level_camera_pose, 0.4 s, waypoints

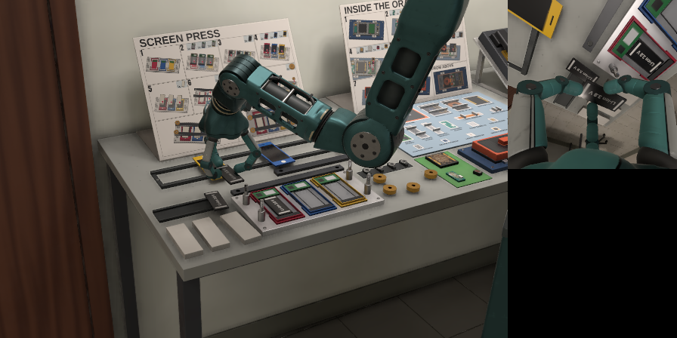R -57 654 1232, 0 100 0, 50 0 -87, 35, tips 0 -24 135, 24 14 136, -22 13 137. Base. Camera 1596, 0 46 89, 100 -1 0
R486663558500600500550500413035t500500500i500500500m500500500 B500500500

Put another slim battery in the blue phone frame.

R521667564500600500547500412020t500501500i493496496m508496495
